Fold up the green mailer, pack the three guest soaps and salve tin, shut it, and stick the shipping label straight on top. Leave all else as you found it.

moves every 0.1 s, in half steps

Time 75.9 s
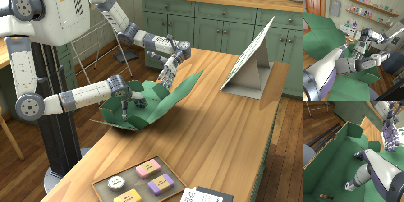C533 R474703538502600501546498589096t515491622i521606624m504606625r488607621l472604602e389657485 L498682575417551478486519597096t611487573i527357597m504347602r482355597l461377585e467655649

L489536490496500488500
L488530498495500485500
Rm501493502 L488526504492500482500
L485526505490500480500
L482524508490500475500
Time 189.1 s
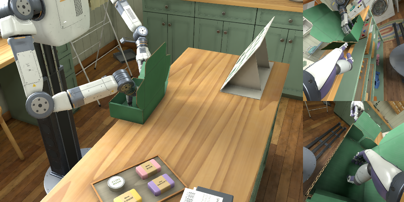C533 R478703547500600501547499588046t516517624i521577625m504578625r487582622l472583609e396658489 L482703632503597477488523596000t525416587i529352590m505460564r490462558l476463554e437605706

Ri500503500 L484424539496514501500i498502503e389508496
Rt499498501 L508398520489530500500e421524489
L520412503489530500500e469522491
Rt500497501 L515456499i500500499e493514495
Rm500501500
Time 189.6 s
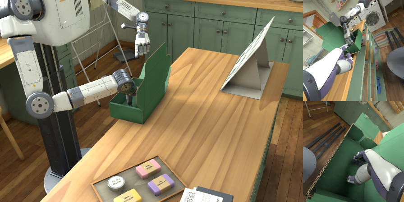C533 R477703547500600500547500588047t515517624i521577625m504579625r487582622l472583609e396658489 L481685637500596471502529596000t525416587i527355596m505460564r490462558l476463554e421608704

L503500499
Li500497497
hold
Ri500503501 Li500498498
L505502498i500502502
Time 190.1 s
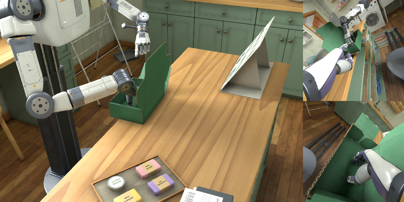C533 R477703547500600500547500588047t516517624i521577625m504580625r487582622l472583609e396658489 L481685637499596471502529596000t525416587i527354594m505460564r490462558l476463554e421608704

hold
Ri500504500 Li500499499
Li501496495
hold
Li500499499
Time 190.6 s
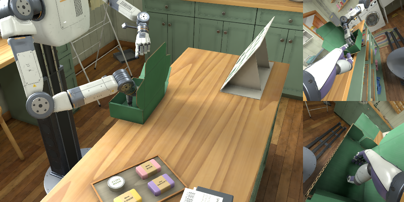C533 R477703547500600500547500588048t515516624i521578625m504580625r487582622l472583609e396658489 L481685636499596471502529596000t525416587i527355595m505460564r490462558l476463554e422609704

Lt493527525i496530523m500498529r500501528l501504520
Lt489578538i494546529m499460559r498467560l500491546
Lt489590530i495533522m499435555r497432558l497452552
Lt494560512i498512507m499445529r498433531l493430527
Lt500530498i499502502r500461504l494445501
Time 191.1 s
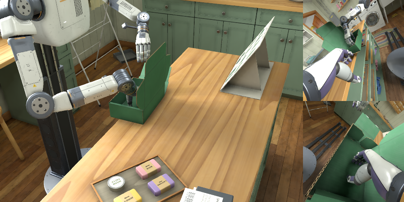C533 R477703547500600500547500588048t515516624i521578625m504580625r487582622l472583609e396658489 L481685636499596471502529596074t514493626i521393623m504414625r488417623l474436609e422609704

Lt501512498i500502501m500487500r500487498l500475492
Lt501508498l501492496
hold
hold
L528504504497510501500t500490501i500509501m500509499r500510500l500507504e522528491
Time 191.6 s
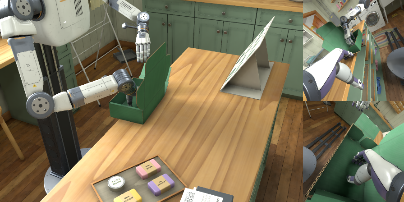C533 R477703547500600500547500588048t515516624i521578625m504580625r487582622l472583609e396658489 L481685636499596471502529596096t515511623i521395624m504394626r487393622l472395602e422609704

L553510506495518502500t500484501i500512501m500512499r500512500l500509505e543558481
L574512507493524502500i500513500m500511499r500512500e566568475
L571514504490524503500t500489500i500511500m500512500r500512500l501510504
L568510499491524501500i500511500m500513501r500512500l501511503
L563510495493524502500t500493500i500505500m500511500r500505500l501510502
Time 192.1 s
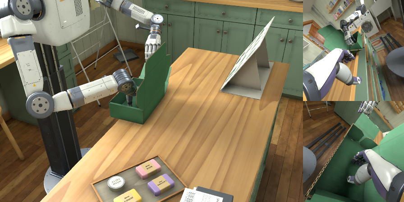C533 R477703547500600500547500588048t515516624i521578625m504580625r487582622l472583609e396658489 L494687637493594466516535592067t515494624i521412626m504410625r488411622l472408608e437620700

L562510488493524502500t500495500i500504500m500505500r500505500l500505500
L557512482493522502500t500495500i500502500m500500499l500502500
L550512473493522502500t501484498i500509499m500503499
L540510465493520502500t500496500i500503500m500502500
L516508450t500504500i500499500m500501501e535524472
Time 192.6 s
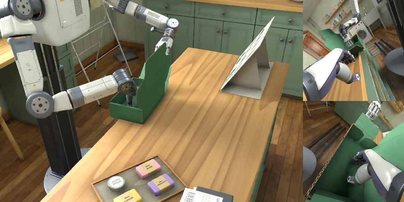C533 R477703547500600500547500588048t515516624i521578625m504580625r487582622l472583609e396658489 L506690633485591462533541585045t516480624i521422625m504419624r488418622l473416609e455628691

L491506437e508514488
L472496429
L470484430500500500500
L471468432
L473456433
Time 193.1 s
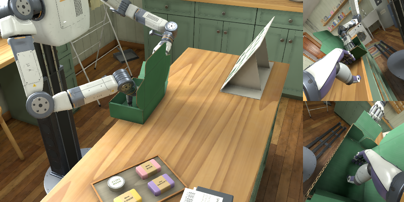C533 R477703547500600500547500588048t515516624i521578625m504580625r487582622l472583609e396658489 L502687617483591462536542583054t515488624i521419625m504419626r488418622l473416609e455630690

L475452434
L472454430
L471464428
L470470423e510508491
L472482424m500499499
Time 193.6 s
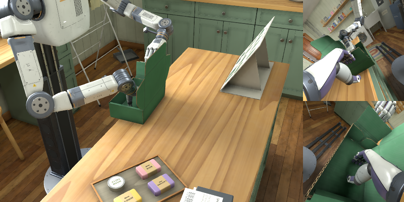C533 R477703547500600500547500588048t515516624i521578625m504580625r487582622l472583609e396658489 L495677600483591462536542583053t515488624i521419625m504419626r488418622l473416609e456630690

L472492429
L473508433
L475522438m500498500
L479540446
L484554456i500497500
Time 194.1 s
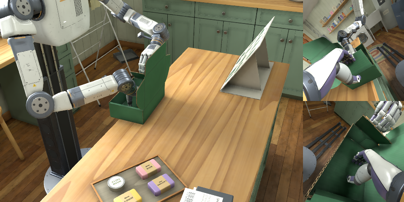C533 R477703547500600500547500588048t515516624i521578625m504580625r487582622l472583609e396658489 L488680585483591461536542583053t515488624i521422625m504418625r488418622l473416609e457637683

L491558471503500499500m500500501
L496554482506500496500i500495500
L498536493508500496500
L501518498i500500501m500501500
L502506501i500501500
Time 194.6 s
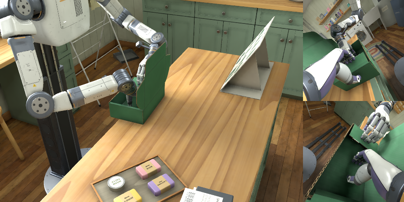C533 R477703547500600500547500588048t515516624i521578625m504580625r487582622l472583609e396658489 L486690581485592464537539584055t515488624i521417625m504418625r488418622l473416609e456642679

Lm500501500
Li500501500
L503502499
L503504499t500494500i500506500m500501500r500506500l500505500
L503510497512500496500t500488500i500512500m500500501r500512500l500511500
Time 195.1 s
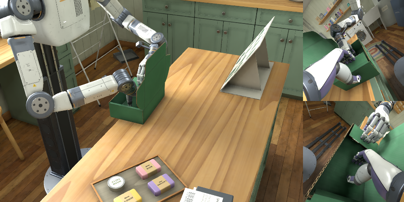C533 R477703547500600500547500588048t515516624i521578625m504580625r487582622l472583609e396658489 L486690581485592464537539584053t515487624i521420626m504418625r488419622l473418610e456642679

L501518496522500491500t500492500i500505500m500501500r500508500l500506500
L502522494530500487500i500502499m500502499r500501500l500500499
L502526494530500487500m500502499r500497500l500497500
L502528494530500487500t500494499i500503500m500504500r500501500l500502500
L501528496528500487500t500495499
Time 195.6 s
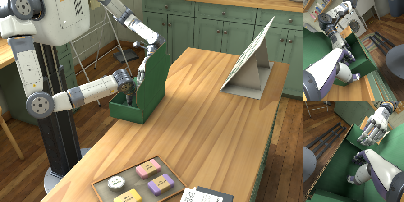C533 R477703547500600500547500588048t515516624i521578625m504580625r487582622l472583609e396658489 L487695581493599485540516590043t515480624i521424625m504421625r488425622l473423609e461641677

L501528498527500489500i500504500m500504500
L501528498527500489500t500495500i500504500m500503500r500502500l500503500
L503528499527500490500m500503500r500502500
L504524499523500489500t500496500i500504500r500503499l500502500
L504516501515500493500t501493499i500505499m500503500r500501500l500502500
